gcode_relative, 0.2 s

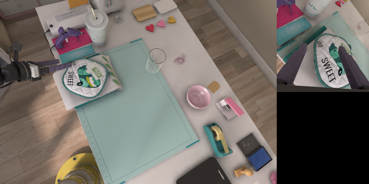R 522 146 157, 69 -45 -57, -18 -87 47, 68. Camera 248 -164 828, 35 -2 -93, 27 -95 13

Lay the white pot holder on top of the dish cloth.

G91 G1 X-13.8 Y6.2 Z42.7 A0.0 B-0.1 C-0.2 S74.0
